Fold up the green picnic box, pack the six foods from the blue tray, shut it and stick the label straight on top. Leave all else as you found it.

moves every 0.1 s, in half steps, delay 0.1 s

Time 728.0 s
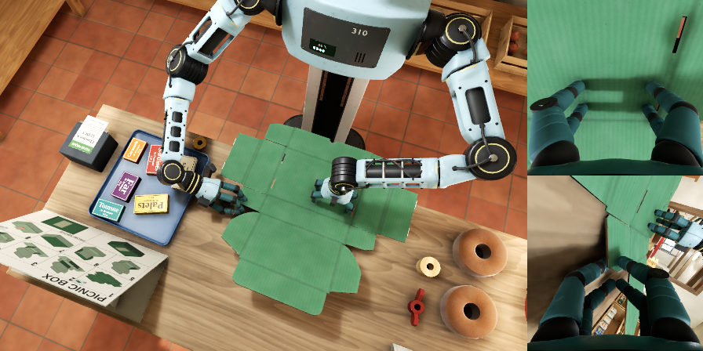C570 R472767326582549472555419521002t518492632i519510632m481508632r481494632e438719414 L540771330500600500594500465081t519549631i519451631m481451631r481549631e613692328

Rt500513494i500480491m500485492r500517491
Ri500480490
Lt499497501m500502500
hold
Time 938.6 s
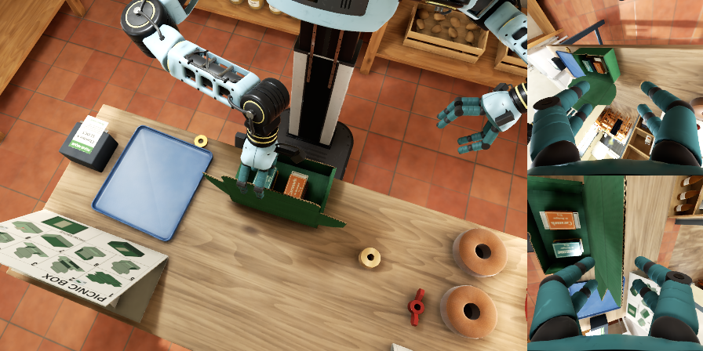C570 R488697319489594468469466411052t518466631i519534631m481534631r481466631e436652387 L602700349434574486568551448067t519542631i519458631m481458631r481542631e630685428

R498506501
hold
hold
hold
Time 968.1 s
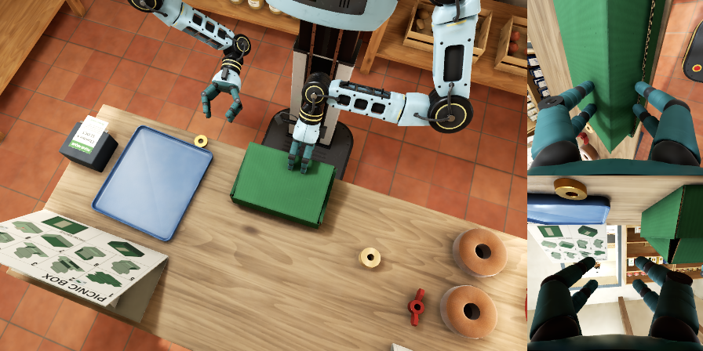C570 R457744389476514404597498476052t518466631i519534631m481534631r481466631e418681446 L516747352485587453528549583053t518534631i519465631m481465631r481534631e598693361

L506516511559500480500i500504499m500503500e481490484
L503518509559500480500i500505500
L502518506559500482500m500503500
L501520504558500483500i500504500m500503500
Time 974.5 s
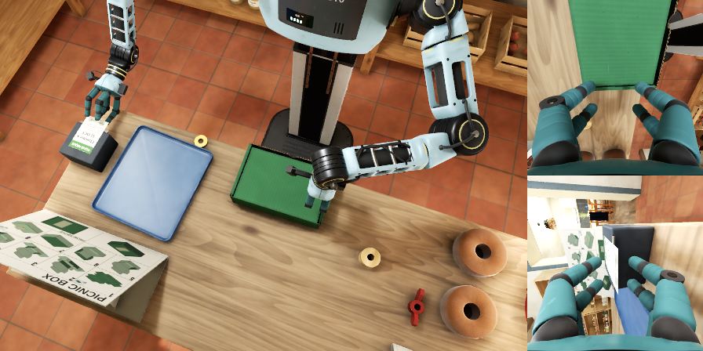C570 R361755394464526411510597524035t518475632i519526631m481526631r481474631e408671462 L527734325503600508532491594052t518534631i519466631m481466632r481534631e599690343

hold
hold
hold
Rt500507500i500494500m500494500r500505500
hold
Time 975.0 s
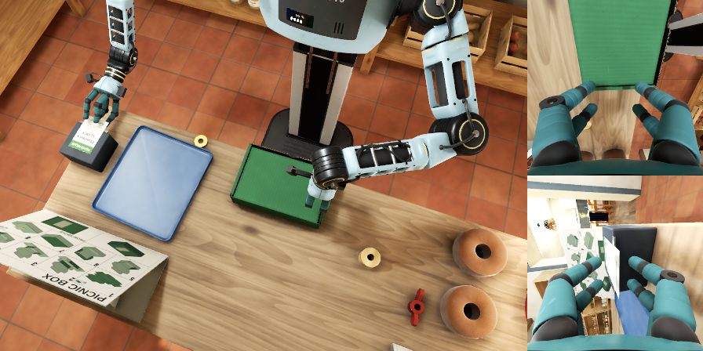C570 R360756393463526411510597524034t518475632i519526631m481526631r481474631e408672461 L527734325503600508532491594052t518534631i519466631m481466632r481534631e599690343

Rt500507500i500494500r500506500
Rt500507500i500494500m500494500r500506500
Rt500507500i500494500m500494500r500505500
Rt500507500i500494500m500494500r500506500
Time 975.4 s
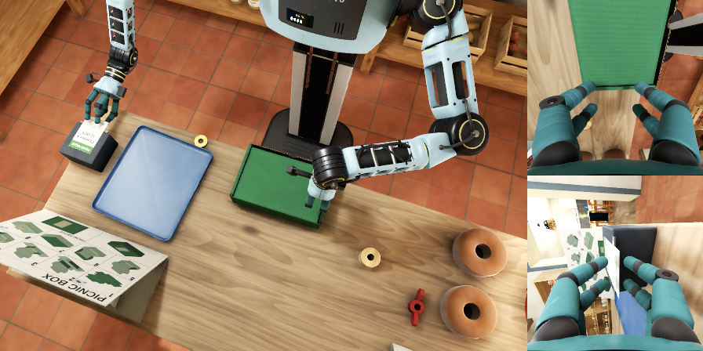C570 R360756393463526411510597524018t518484632i519518632m481519631r481481631e408672461 L527734325503600508532491594052t518534631i519466631m481466632r481534631e599690343

Rt500507500i500494500m500494500r500506500
Rt500507500i500494500m500494500r500506500
Rt500506499i500494500m500494500r500506500
Rt500504499i500494500m500494500r500506500
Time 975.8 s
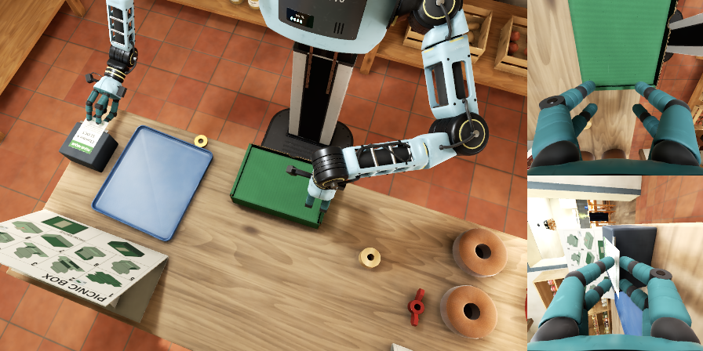C570 R360756393463526411510597524002t518493632i519511632m481512631r481488631e408672461 L527734325503600508532491594052t518534631i519466631m481466632r481534631e599690343

Ri500494500m500494500r500506500
Ri500499500m500495500r500506500
Rt500505498i500493497m500495497r500505497
Rt500509495i500488493m500489493r500510494
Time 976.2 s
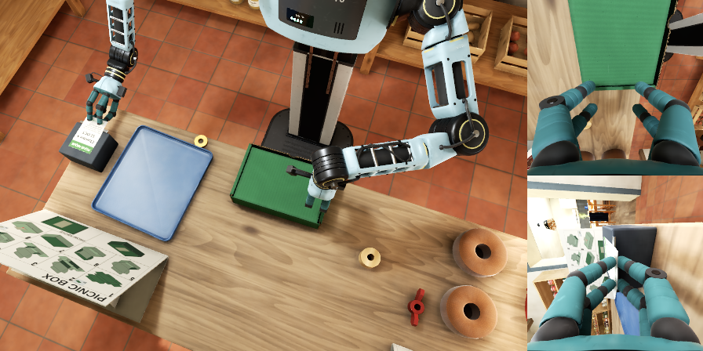C570 R360756393463526411510597524000t518494632i519509632m481508632r481493632e408672461 L527734325503600508532491594052t518534631i519466631m481466632r481534631e599690343

Rt500512494i500483491m500484491r500514492
Rm500485492r500513493
Ri500485492m500486493
hold
R503492503
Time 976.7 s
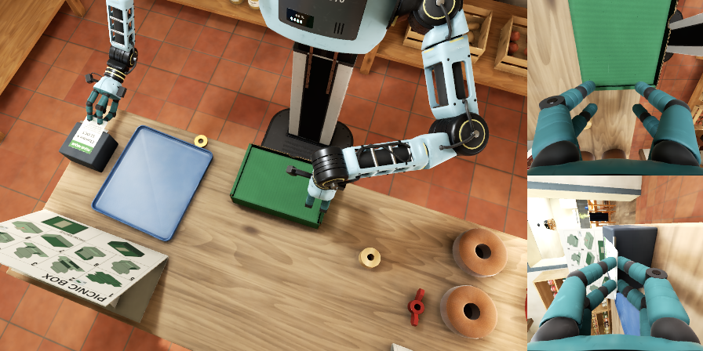C570 R360755393463526411510597524000t518495631i519507631m481506630r481494630e408672461 L527734325503600508532491594052t518534631i519466631m481466632r481534631e599690343

R504480505
R507464506
R507452506
R510442503498498501500
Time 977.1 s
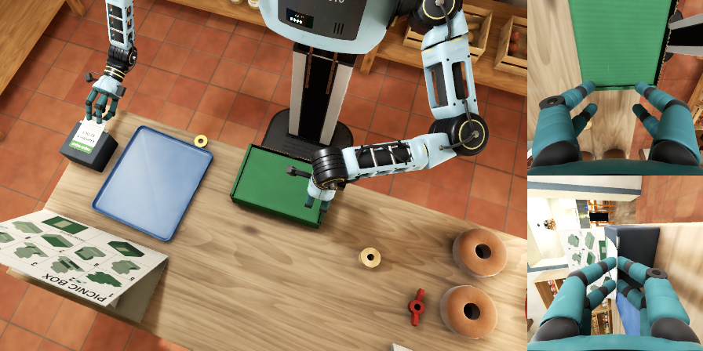C570 R360753393463526411510596524000t518496631i519507631m481506630r481494630e408670462 L527734325503600508532491594052t518534631i519466631m481466632r481534631e599690343

R510436498
R513432495
R512432493
R511446494
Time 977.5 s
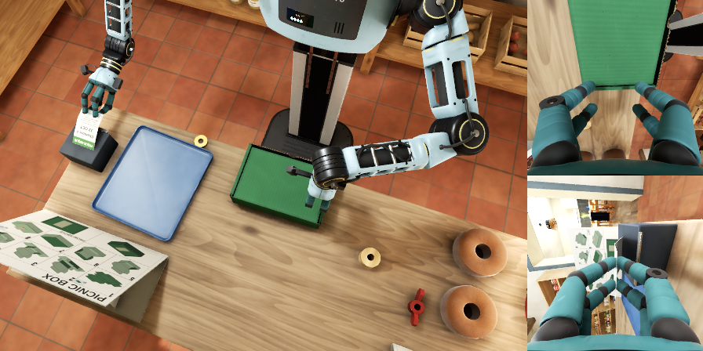C570 R361744393463526411510597524000t518496631i519507631m481506630r481494630e409663468 L527734325503600508532491594052t518534631i519466631m481466632r481534631e599690343

R507466497
hold
hold
hold
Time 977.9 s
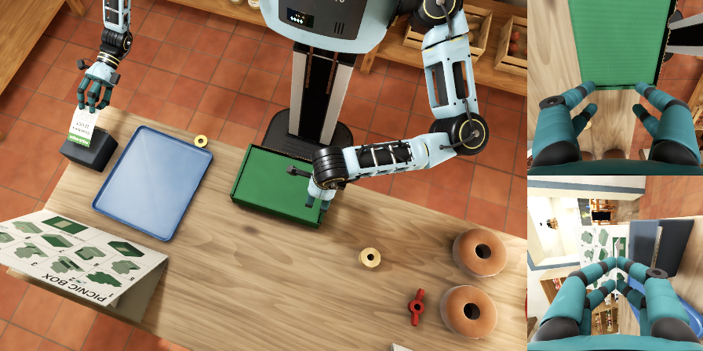C570 R362737392463526411510597524000t518496631i519507631m481506630r481495630e411658472 L528734325503600508532491594052t518534631i519466631m481466632r481534631e599690343

R532496488 L496500500t500495501i500505500m500505500r500495500
R567496475 L489502500
R606494458502498499500e506498515 L485504499t500495500i500505499m500505499r500495500
R632496447 L485504499t500494500i500506500m500506500r500495500
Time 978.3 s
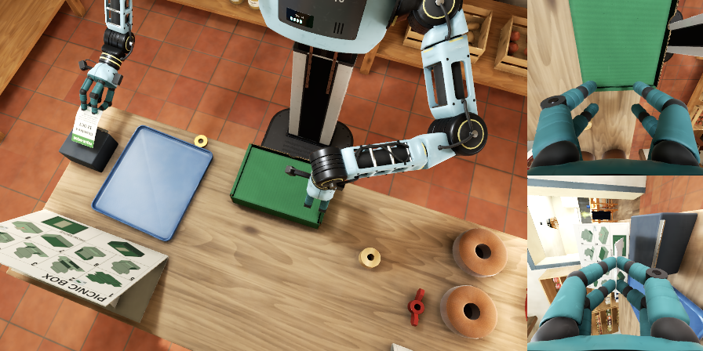C570 R366737390464526410510597524000t518496631i519507631m481506630r481495630e411658473 L526734325503600508532491594045t518530631i519469632m481469632r481531631e598690342

R645494442 L483504500t500494500i500506500m500506500r500495500
R650496440502496499500 L483504500t500495500i500505500m500505500r500495500
R652496439504496499500 L481504501t500494500i500505500m500506500r500495500
R652496439 L480504499t500494500i500505500m500506500r500495500
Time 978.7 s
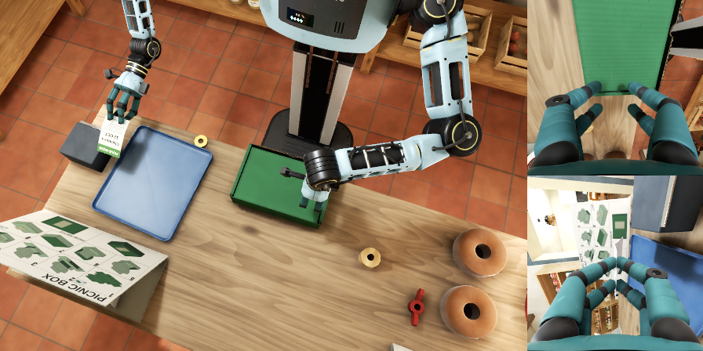C570 R388736381464527411510596525000t518496631i519507631m481506630r481495630e411658474 L523735325503600508532491594033t518524631i519475631m481475631r481526631e595690342

R652496439504496499500 L482504498t500494500i500505500m500506500r500495500
R653494441 L482504498t500494500i500505500m500506500r500495500
R652494439502496499500 L483504500t500494500i500505500m500506500r500495500
R652496439502496499500 L483504500t500494500i500505500m500506500r500495500
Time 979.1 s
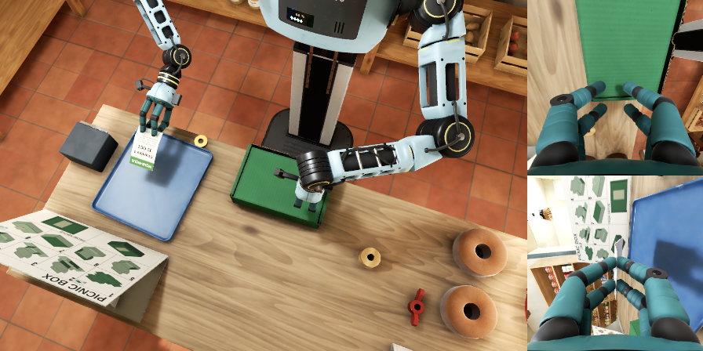C570 R413736371465529411511596527000t518496631i519507631m481506630r481495630e408664466 L520736324503600508532491594020t518517631i519480631m481481631r481520631e591690342

R651498435 Lt500494500i500505500m500506500r500495500
R649498436504498499500 Lt500494500i500505500m500506500r500495500
R656498448504498499500e519594373 Lt500494500i500505500m500506500r500495500
R661498463 Lt500495500i500505500m500506500r500495500
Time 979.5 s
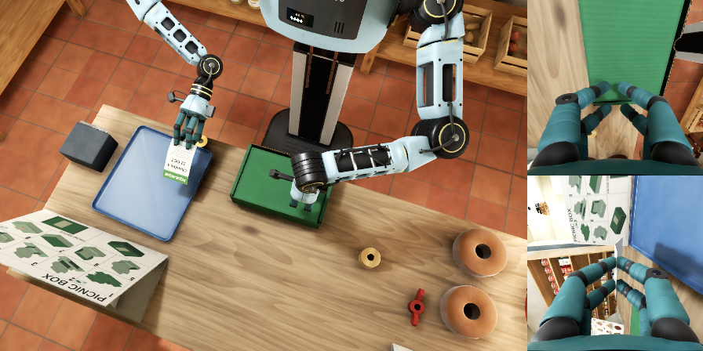C570 R438735360467530411511595528000t518496631i519507631m481506630r481495630e407678450 L517737324503600508532491594007t518509631i519486631m481488631r481515631e589690342

R664498477502496499500 Li500505500m500506500r500495500
R666498481502496499500i500484491r500511494 Li500505500r500495500
R663500480 Li500506500r500495500
R662502476502498499500 Li500503499
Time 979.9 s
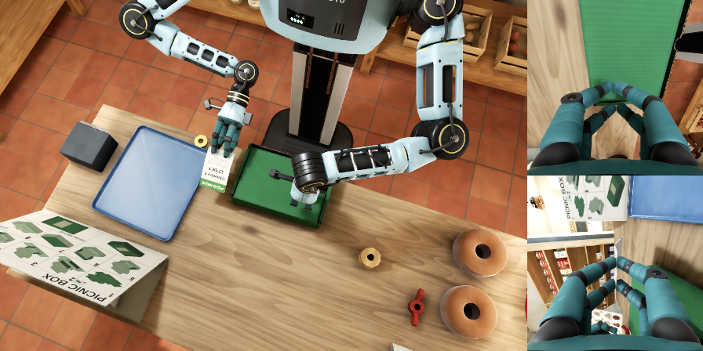C570 R465735354468532411511595530000t518496631i519507631m481506630r481495630e415694430 L517737324503600508532491594000t518505632i519491632m481494631r481509631e589691341

R660500472502498499500e621576401 Lt500496498i500506497m500506497r500495498
R658500471504496499500 Lt500493497i500509496m500510496r500492496
R642498475 Lt500490495i500514493m500515492r500487493
R619498481 L501500502t500489494i500516492m500516491r500485492
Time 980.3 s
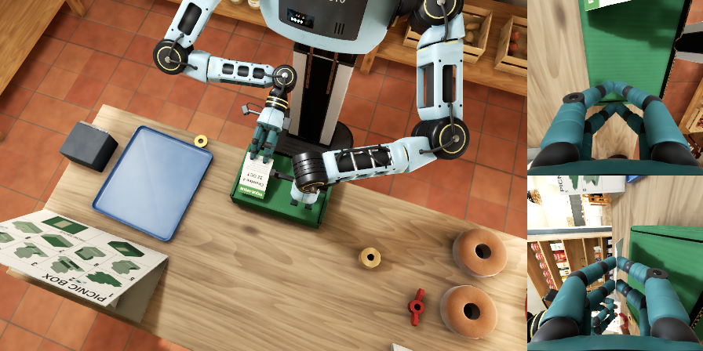C570 R491736350469533411510595531000t518496630i519507631m481506630r481494630e434708413 L518737324503600508532491594000t518505631i519492631m481495631r481507631e589691341

R577500490 Lt500490495m500515492
R539500496 Li500517491m500516491r500484492
Lt500490495
hold
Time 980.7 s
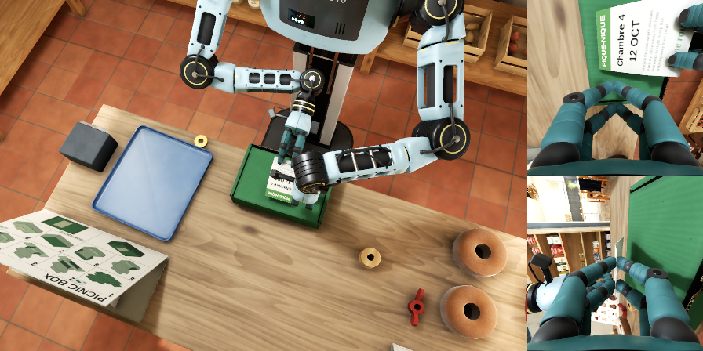C570 R507736347469534411511594532000t518496630i519507631m481506630r481494630e448713407 L518737324503600508532491594000t518503631i519493631m481496631r481507631e589691341

hold
hold
hold
hold
R497500503 L499498503
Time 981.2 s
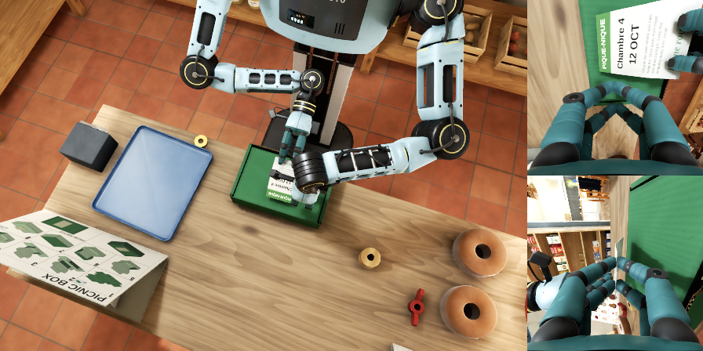C570 R507736347470534411511594532000t518496630i519507631m481506630r481494630e448713407 L518737324503600508532491594000t518504631i519493631m481496631r481507631e589691341

hold
hold
hold
hold
R499508503501502502500
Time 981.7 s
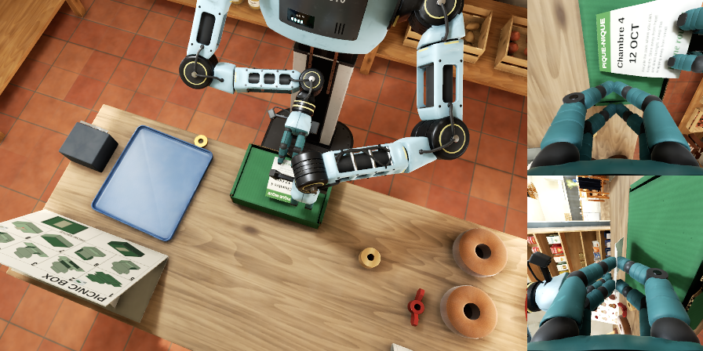C570 R507736347470534411511594532000t518496630i519507631m481506630r481494630e448713407 L517737324503600508532491594000t518504631i519493631m481496631r481507631e589691341

R499518503501502504500
R500528504
R500530504503500503500 L495500504
R500530506504500500500 L476508509
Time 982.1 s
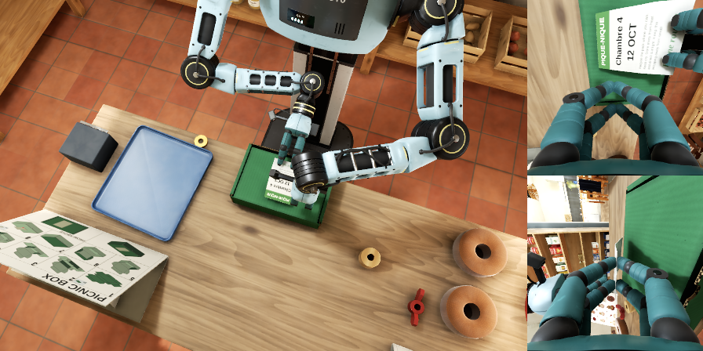C570 R506739347469534411509594532000t518496630i519507631m481506630r481494630e448713408 L517737324503600508532491594000t518504631i519493631m481496631r481507631e589691341

R501530508509500497500 L452516516
R502528512515500494500 L431524521
R502526512522500492500 L422530525
R503526514530500489500 L427538523
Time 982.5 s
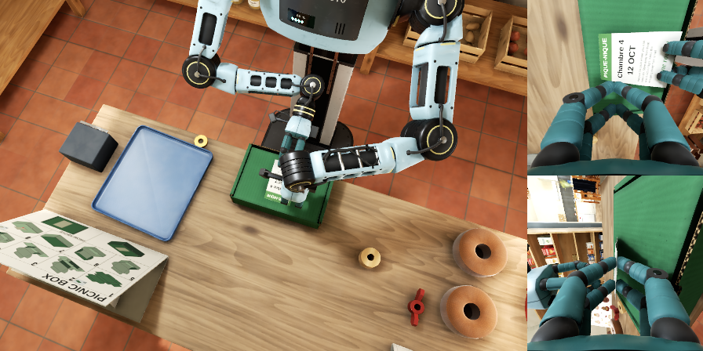C570 R507744348469539413511592538000t518496630i519507631m481506630r481494630e449714409 L510740326503600509532491594000t518504631i519493631m481496631r481507631e583692342

R504524511534500487500 L443546519
R503518509526500490500 L468552512
L486550507
L497542503
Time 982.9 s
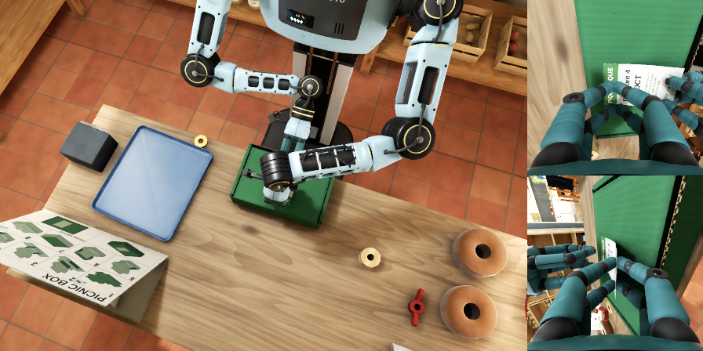C570 R507749350472555421516584552000t518496630i519507631m481506630r481494630e449715410 L501747328504600509532491594000t518504631i519493631m481496631r481507631e573694344

L501532504
hold
R501498502i500483491r500511495 Li500516492
L501508502
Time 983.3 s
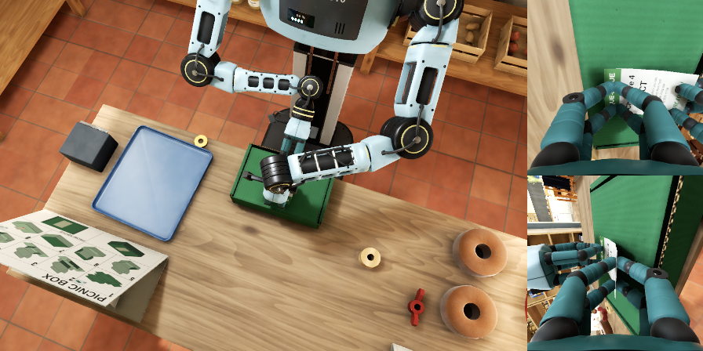C570 R507749350472556422516583553000t518496631i519507631m481506630r481494630e448715411 L500752329503600508532491594000t518504631i519493631m481496631r481507631e572696345

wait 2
Lr500484492
L501506502
L501504502
L503504507
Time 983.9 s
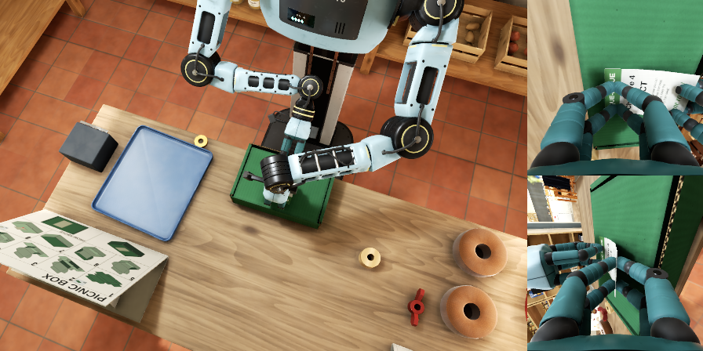C570 R507749350472556422516583553000t518496631i519507631m481506630r481494630e448715410 L500752329502600508532492594000t518504631i519494630m481497630r481507631e572696345

L506504515
L508504522
L510504526
L509504524
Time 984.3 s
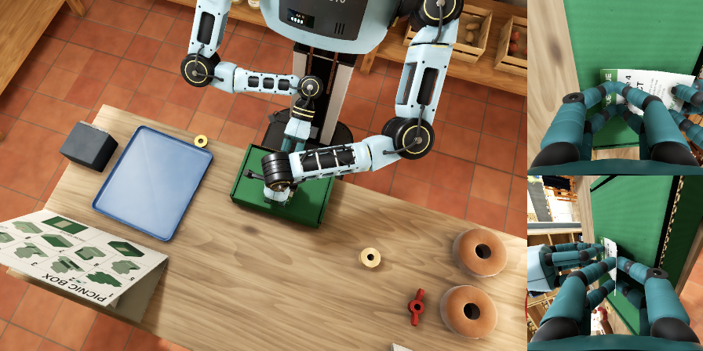C570 R507749350472556422516583553000t518496631i519507631m481506630r481494630e448715410 L501752330502600508532492594000t518504631i519493631m481496630r481507631e573696345

hold
hold
hold
L503504503502500499500
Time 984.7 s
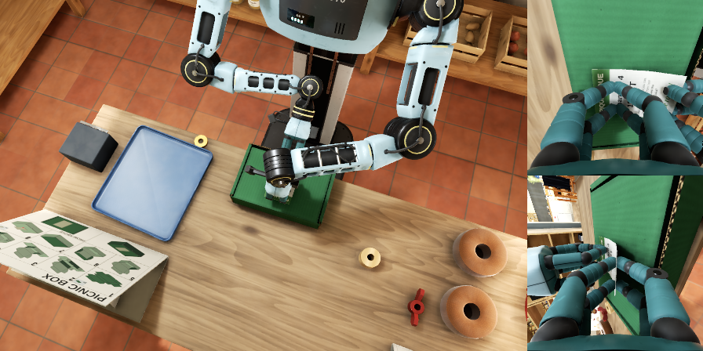C570 R507749350472556422516583553000t518496631i519507631m481506630r481494630e448715410 L502752332502600508532492594000t518504631i519493631m481496631r481507631e575697346

hold
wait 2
L502504506
L504504511
L507504519
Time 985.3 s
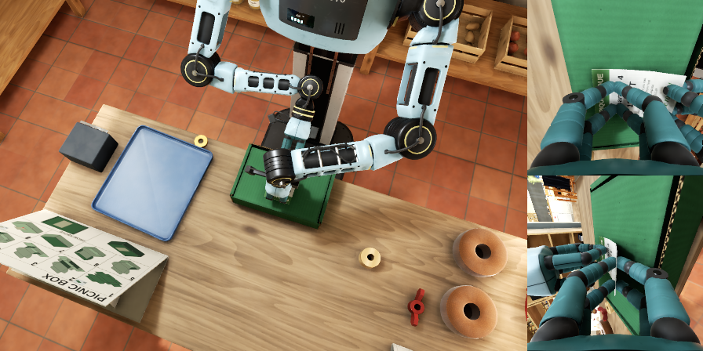C570 R507749350472556422516583553000t518496631i519507631m481506630r481494630e448715410 L502752332502600508532491594000t518504631i519493631m481496630r481507631e575697346

L508502522
L509502524r500485492
hold
hold
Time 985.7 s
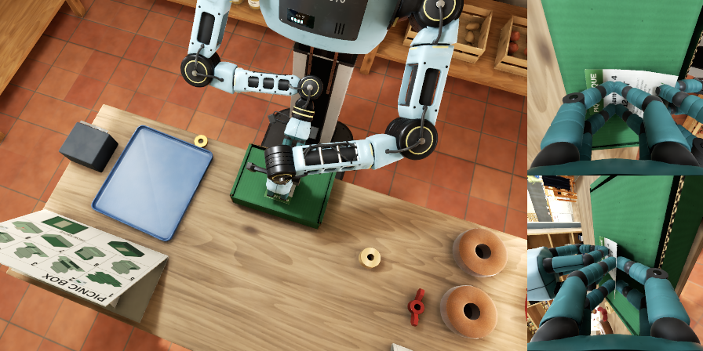C570 R507749350472556422516583553000t518496631i519507631m481506630r481494630e448715410 L502752335503600508532492594000t518504631i519493631m481495631r481506630e576698346

hold
hold
L502504506
hold
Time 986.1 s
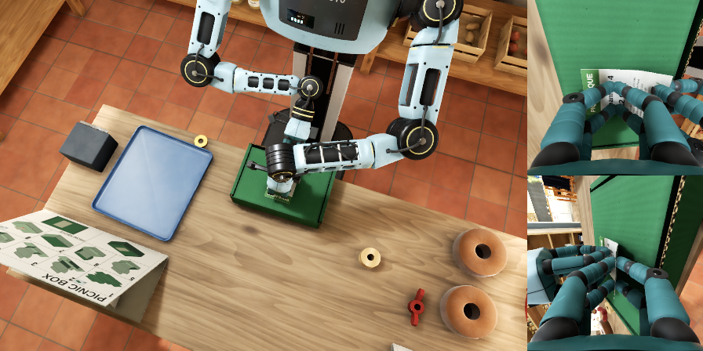C570 R507749350472556422516583553000t518496631i519507631m481506630r481494630e448715410 L503752336503600508532491594000t518503631i519493631m481495631r481506630e576698346

hold
Rt500506497i500491496m500493497r500505498
Rt500501500i500501500m500500501r500500499
Rt500498500i500502500m500502500r500498500
Rt500496500i500504500m500504500r500496500
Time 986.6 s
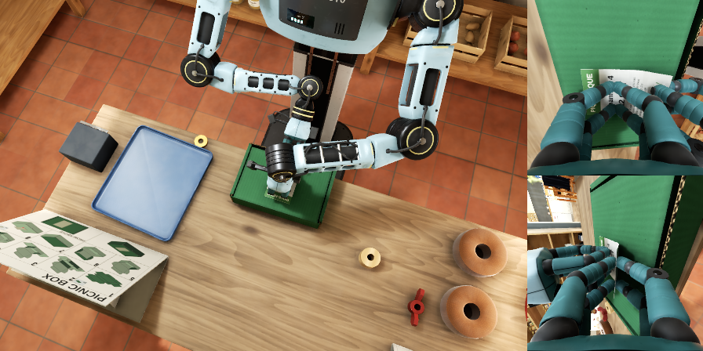C570 R507749350472556422517583553000t518495631i519508631m481507631r481493630e448715410 L503752336503600508532491594000t518504631i519493631m481496631r481506630e576698346

Rt500491500i500506500m500507499r500493500
Ri500507500m500507500
Ri500506499m500504500r500497500
Ri500505499
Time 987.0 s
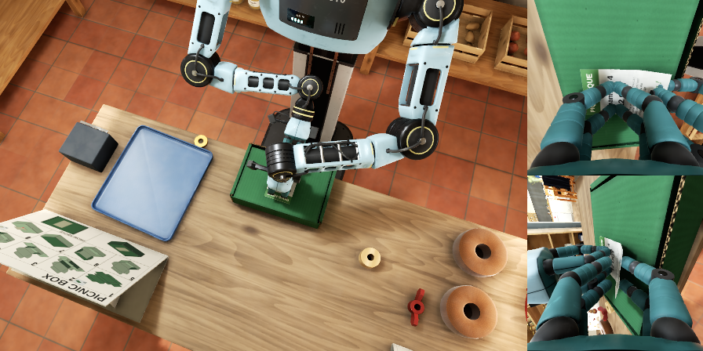C570 R507749350472556422517583553011t518487631i519515631m481514631r481487630e448715410 L503752336503600508532491594000t518504631i519493631m481496631r481506630e576698346

R502500506
R503500514i500501500r500500501
R506500521
R508498527i500499500
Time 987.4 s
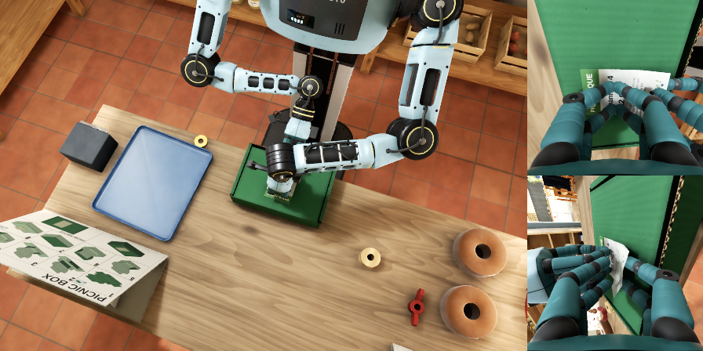C570 R507749350472556422516583553016t518486631i519519631m481514631r481487631e448715411 L503752336503600508532491594000t518504631i519493631m481496631r481507630e576698346

R509498529i500498500m500499500
R509498529501502502500
R510500528i500498500
R510498528i500498500
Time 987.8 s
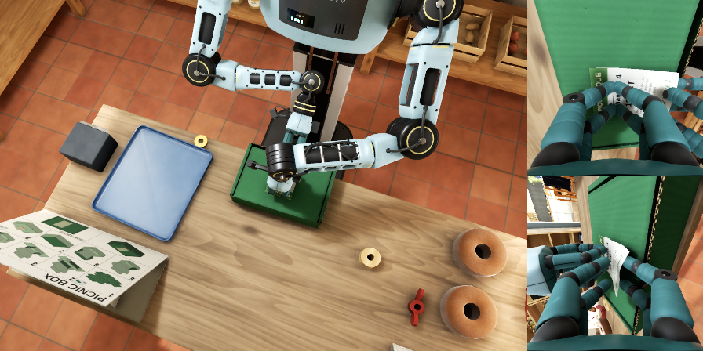C570 R509749355472556422516583553014t518486631i519517631m481514631r481487631e449716412 L503752336503600509532491594000t518504631i519494630m481496630r481507630e577698346

R509498524
Ri500497500
Ri500498500
hold
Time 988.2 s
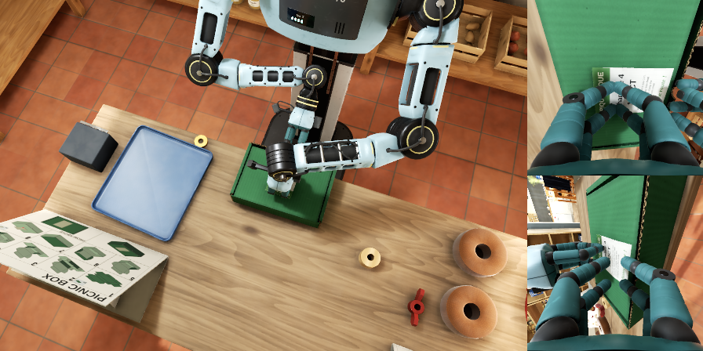C570 R510749358471556422516583553012t518486631i519515631m481514631r481487631e450717412 L503752336502600508532491594000t518504631i519494630m481496630r481507630e577698346

hold
hold
L500502496
L498502488
L497502482
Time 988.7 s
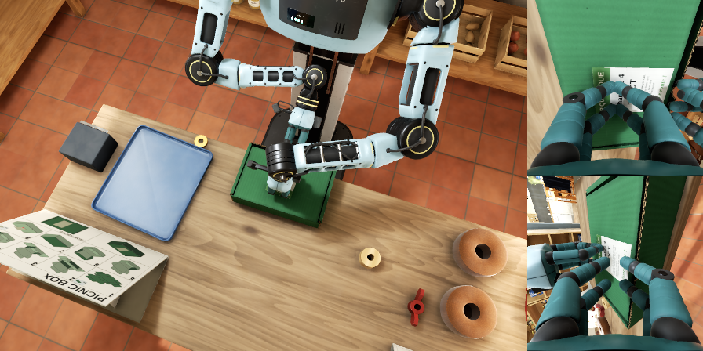C570 R510749358471556422516583553011t518486631i519514631m481514631r481487631e450717412 L503752336503600509532491594000t518504631i519494630m481496630r481507630e577698346

L497502480
L497502480
L497502480
L499502485
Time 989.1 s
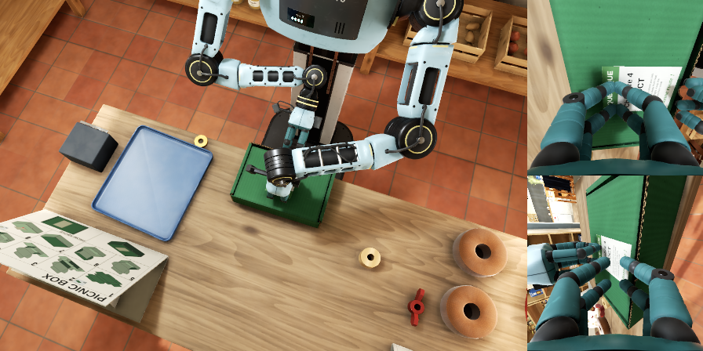C570 R510749358471556422516583553011t518486631i519514631m481514631r481487631e450717412 L502752333503600509532491594000t518504631i519494630m481496630r481507630e575698346

hold
hold
hold
R480484510
R458470518499502498500
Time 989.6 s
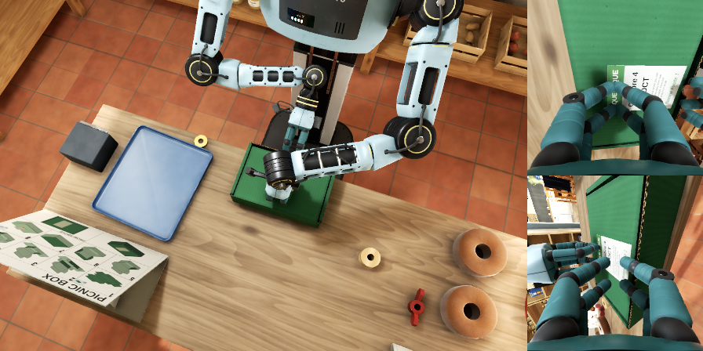C570 R510749358471556422516583553011t518486631i519514631m481514631r481487631e450717412 L502752331503600509532491594000t518504631i519494630m481496630r481507630e575697346

R431458526502510493500
R410458527505520485500 L500502500m500516492
R393470523509538473500e429478544
R384482520512552464500
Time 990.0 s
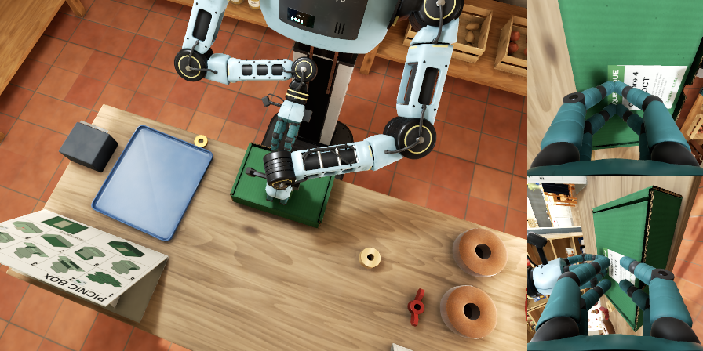C570 R501743361470558424522582554011t518486631i519514631m481514631r481487631e442715416 L502752331503600509532491594000t518504631i519494630m481496630r481507630e575697346

R380492515514562458500
R378496516516566456500
R376498512516566456500
R374498511516566456500
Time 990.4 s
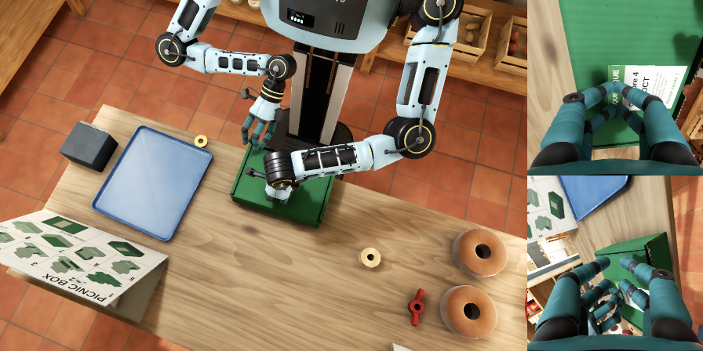C570 R481741364464571440555568548011t518486631i519514631m481514631r481487631e431711426 L502752331503600509532491594000t518504631i519494630m481496631r481507630e575697346

R372504518516566456500
R373512530516566456500
R378524550516564456500
R384534567516560456500
